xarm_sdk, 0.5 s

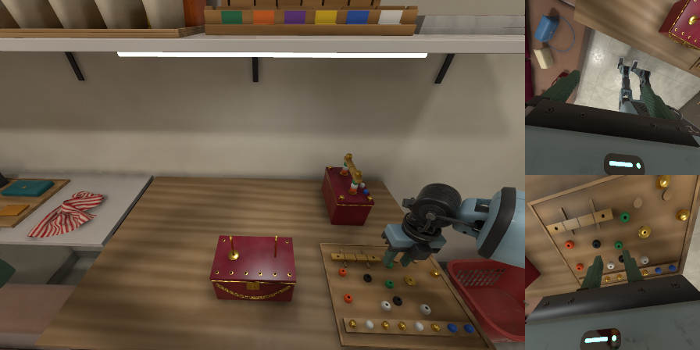R 408 -397 896, 0 1 -100, -16 -99 -1, 36. L 289 301 1205, 0 0 -100, 0 -100 0, 110. Base. Head -7 37. Camera 152 -10 1409, 79 -10 -60, -12 -99 0
right.set_servo_cartesian([407.9, -396.5, 896.4, -179.6, 0.2, -8.9])
right.set_gripper_position(274)
left.set_servo_cartesian([289.0, 301.1, 1205.4, 179.9, 0.0, -0.1])
left.set_gripper_position(850)
base.move(0.0, 0.0, 0.0)
head.move(-6.9, 37.2)

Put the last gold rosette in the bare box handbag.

right.set_servo_cartesian([396.3, -476.0, 851.6, -180.0, 0.2, -8.5])
left.set_servo_cartesian([289.1, 301.1, 1205.3, 179.9, 0.0, -0.1])
head.move(-7.0, 37.2)
